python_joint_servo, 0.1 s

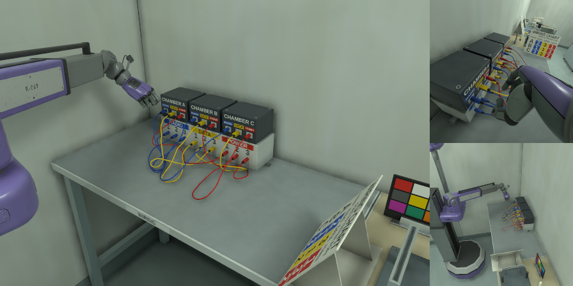R joints -38 82 216 -45 -83 135, 715 332 948, 45 7 -89, 15 -99 0, 6, tips 18 30 104, 18 66 105, 6 36 87, -9 31 78, -18 32 70. Torso joints 714. Base. Camera 7 -732 1423, 62 64 -46, 71 -70 -2
arm.servo_j([-0.662, 1.437, 0.216, -0.783, -1.455, 2.348])
arm.gripper.move(0.006)
arm.move_thumb(0.018, 0.030, 0.104)
arm.move_index(0.018, 0.066, 0.105)
arm.move_middle(0.006, 0.036, 0.087)
arm.move_ring(-0.009, 0.031, 0.078)
arm.move_little(-0.018, 0.032, 0.070)
torso.move(0.714)
base.move(0.000, 0.000, 0.000)

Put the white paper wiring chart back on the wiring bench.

arm.servo_j([-0.655, 1.441, 0.212, -0.777, -1.452, 2.341])
arm.gripper.move(0.007)
arm.move_thumb(0.018, 0.029, 0.104)
arm.move_index(0.018, 0.067, 0.105)
arm.move_ring(-0.008, 0.031, 0.077)
